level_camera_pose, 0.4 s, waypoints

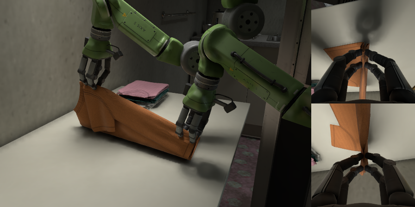R -195 250 913, -21 97 13, -52 0 -85, 1, tips 18 -5 146, 18 12 146, -18 9 147, -18 -6 147. L 98 341 733, -21 97 13, -53 0 -85, 0, tips 19 9 146, 18 -7 147, -18 -6 147, -18 10 147. Base. Camera 426, 1 33 94, 100 -2 0
R451562478479597513448500415001t500500500i500500500m500500500r500500500 L524585433479597513447500415000t500500500i500500500m500500500r500500500 B500500500

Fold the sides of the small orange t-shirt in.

R453560479479597513447500415000t501530480i500458471m500457469r500541468 L525584434478596514446500416000t500470480i500541468m500542468r500457469 B500501500
